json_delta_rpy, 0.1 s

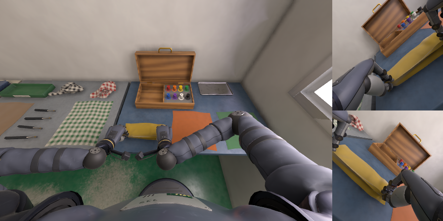R 398 26 31, 35 0 -94, 93 11 34, 0, tips 14 37 125, 23 46 124, 6 49 125, -10 43 56, -22 42 51. L 401 223 31, 35 -1 -94, -93 14 -35, 0, tips 14 -39 125, 24 -48 125, 7 -49 124, -10 -43 56, -22 -41 51. Base. Head 0 52. Camera 126 0 592, 62 0 -78, 0 -100 0

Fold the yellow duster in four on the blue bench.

{"left": {"position": {"x": -0.4, "y": 0.0, "z": 0.0}}}
